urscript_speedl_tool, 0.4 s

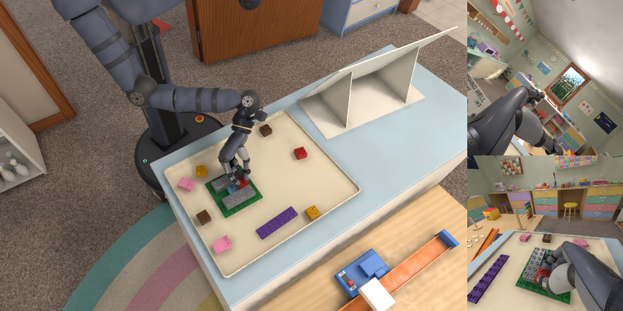R 0 817 455, 33 75 -57, -87 0 -50, 5, tips 15 34 124, 15 63 125, 7 45 64, -10 43 57, -21 41 52. L 182 379 791, -23 1 -97, -96 18 23, 96, tips 15 12 123, 21 -106 124, 4 -106 125, -13 -107 122, -28 -104 102. Camera 1662, -2 84 55, 100 3 0

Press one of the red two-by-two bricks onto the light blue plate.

speedl(in_tool([-0.032, -0.002, 0.035, 0.00, -0.05, 0.00]), a=5) # right
rq_move(255) # right
set_thumb([0.002, 0.009, -0.004]) # right
set_index([0.001, -0.008, -0.003]) # right
set_middle([0.000, 0.000, -0.003]) # right
set_ring([0.000, 0.000, 0.000]) # right
set_little([-0.001, 0.003, -0.003]) # right
speedl(in_tool([0.000, 0.000, 0.000, 0.00, 0.00, 0.00]), a=5) # left
rq_move(0) # left
set_thumb([0.000, 0.000, 0.000]) # left
set_index([0.000, 0.000, 0.000]) # left
set_middle([0.000, 0.000, 0.000]) # left
set_ring([0.000, 0.000, 0.000]) # left
set_little([0.000, 0.000, 0.000]) # left
